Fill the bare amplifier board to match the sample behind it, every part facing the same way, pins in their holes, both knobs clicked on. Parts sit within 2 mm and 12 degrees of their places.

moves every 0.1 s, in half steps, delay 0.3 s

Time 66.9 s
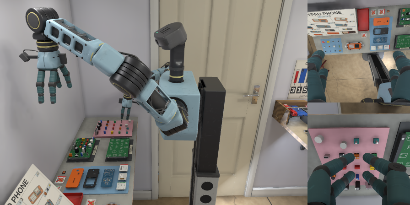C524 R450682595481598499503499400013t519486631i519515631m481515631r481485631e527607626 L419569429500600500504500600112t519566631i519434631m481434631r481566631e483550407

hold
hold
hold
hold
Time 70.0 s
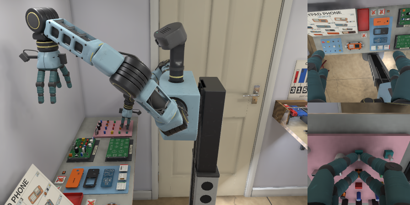C524 R448696596480598500504501400004t519491632i519510632m481507631r481493631e519606626 L419569429500600500504500600112t519566631i519434631m481434631r481566631e483550407

R501500498
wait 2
R501496498
R501488498
R501470498
R502452496t500508497i500490496m500493497r500507497
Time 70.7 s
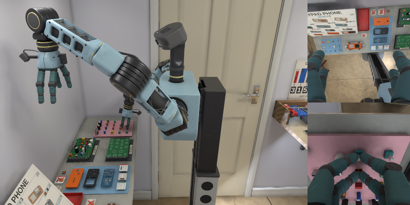C524 R448696596480598500504501400001t519492631i519509631m481506630r481494630e519606626 L419569429500600500504500600112t519566631i519434631m481434631r481566631e483550407

R504440491t500505498i500493497m500496498r500504498
R505438476m500497499r500503499
R506450444i500492497m500495498r500505498
R508466406t500506497i500490496m500494497r500506497
